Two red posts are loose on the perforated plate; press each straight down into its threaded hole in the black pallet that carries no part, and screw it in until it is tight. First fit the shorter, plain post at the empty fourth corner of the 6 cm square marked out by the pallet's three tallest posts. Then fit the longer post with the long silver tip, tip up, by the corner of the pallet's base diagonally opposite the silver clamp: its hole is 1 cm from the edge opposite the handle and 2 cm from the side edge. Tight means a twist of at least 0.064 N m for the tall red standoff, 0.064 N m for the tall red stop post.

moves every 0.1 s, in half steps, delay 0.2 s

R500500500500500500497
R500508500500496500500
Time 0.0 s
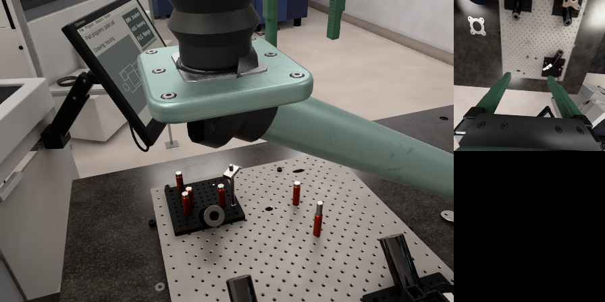C533 R525536372499600500404500473080

R501520502500492500487
R502542504499482498500
R503568503499470498488
R504594505500462500500
R505610507501460502487
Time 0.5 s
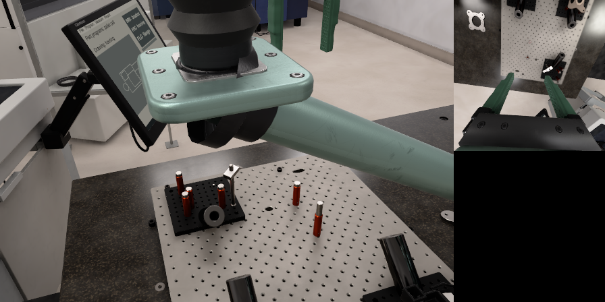C533 R525542372500600500407500464056

R505620507500460500500
R505620507500460500494
R505616507500460500500
R504606505500460500500
R502590504500466500500
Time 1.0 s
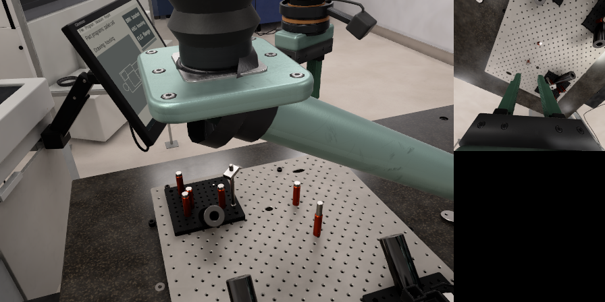C533 R526572374500600500426500433036

R501572502501478502500
R501552502501488502500
R500532500
R500518500
hold
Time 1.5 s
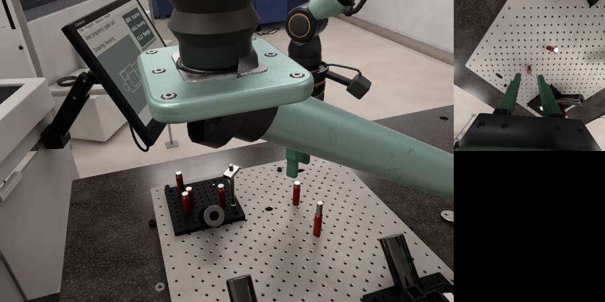C533 R526591375500600500443500418036

hold
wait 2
R500516500500500500497
R501534502500500500493
R501548502
R500552500
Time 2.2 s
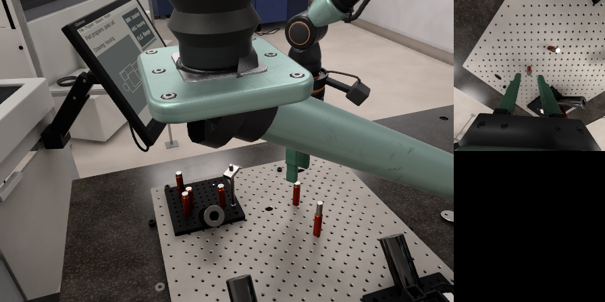C533 R526594375500600500442500418036

R500542500
R500526500
hold
R500504500
hold
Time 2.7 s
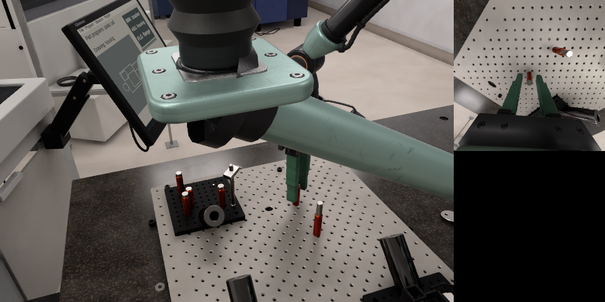C533 R526605375500600500442500418029

R500500500
hold
hold
R500500500500500500471
hold
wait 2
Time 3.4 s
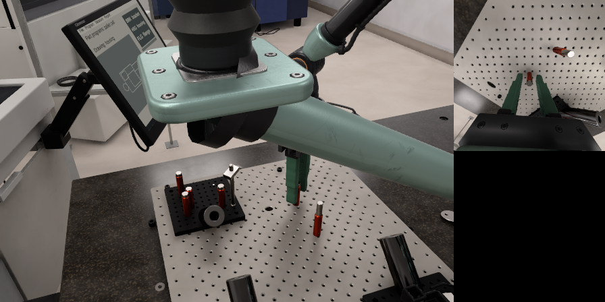C533 R526605375500600500442500418027

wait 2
R500494500500492500500
R500486500500480500500
R499472503500454500500
R497454508500422500500
R493440518500402500500
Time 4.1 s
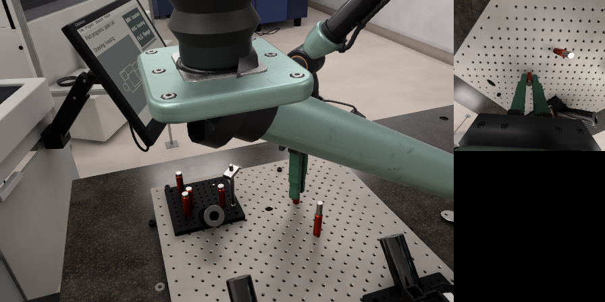C533 R526604375500600500448500415011

R487434534500396500500
R477438547500394500500
R467446554500394500500
R454458555500394500500
R444466551500394500500
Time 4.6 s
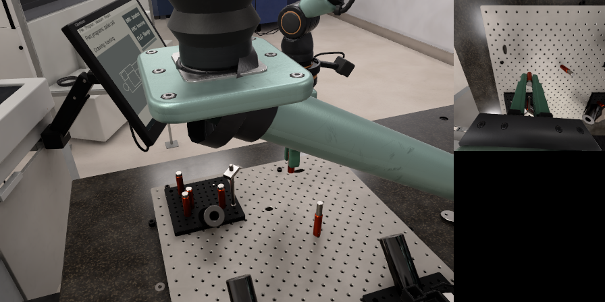C533 R524589382500600500528500404011

R432474539500392500500
R423480523501394502500
R418490508501394502500
R418498493501394502500
R423508479501394502500
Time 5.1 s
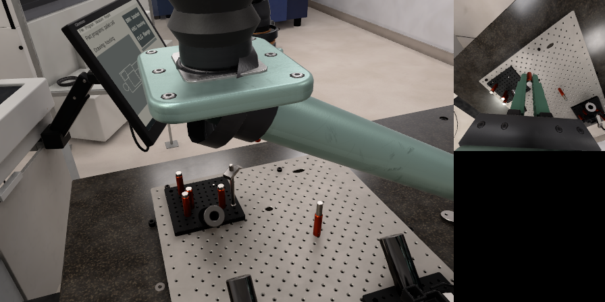C533 R508581393500600500595499468011

R434520470501396502500
R453530473500410500500
R472536482500436500500
R487534490501464502500
R496524495501486502500
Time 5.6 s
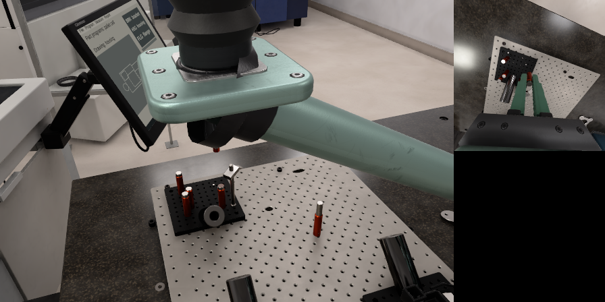C533 R490584388500600500583500555011

R500512500
R501504502500500500500
hold
R500500500
hold
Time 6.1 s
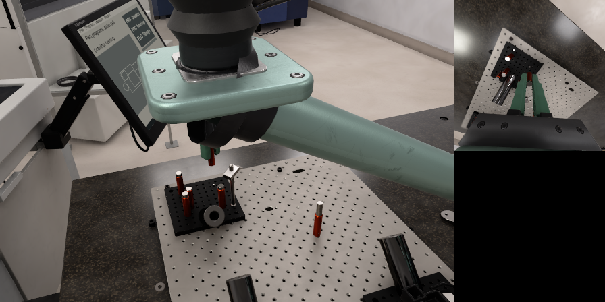C533 R489589387500600500573500568011

hold
R501506502
R500514504
R500526504
R499534503
R498538501
R500536500
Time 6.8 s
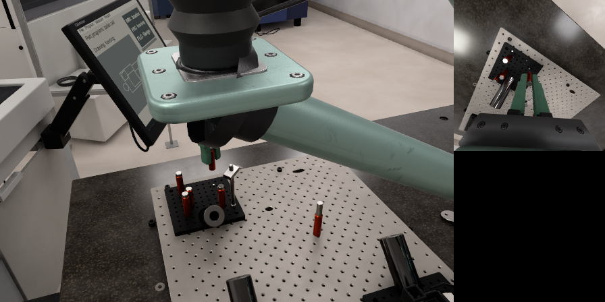C533 R489593387500600500573500568011

R500528500
R500520500
R500514500
R500510500
R500508500
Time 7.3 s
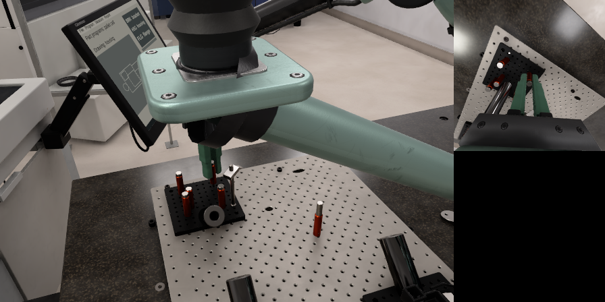C533 R488601388500600500573500568011

R500508500
hold
hold
R500504500500522500500
R500504500500548500500
R500504500500576500500
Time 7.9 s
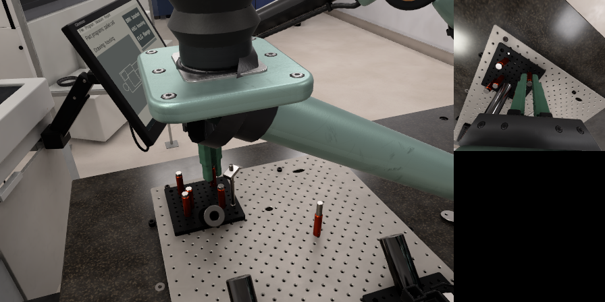C533 R489602387500600500573500568011

R500504500500598500500
R500504500500612500500
R500504500500614500500
R500504500500614500500
R500504500500614500500
